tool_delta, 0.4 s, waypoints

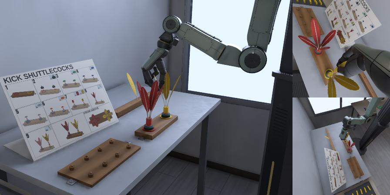R 56 342 1192, 29 96 -1, -96 29 0, 0, tips 19 49 148, 30 63 150, 6 63 149, -13 51 68. Base. Camera 1344, 0 31 95, 100 -1 0

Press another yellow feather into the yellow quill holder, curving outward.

R490499500499509532501t504528487i498486494m501486493r500500500 B500500500
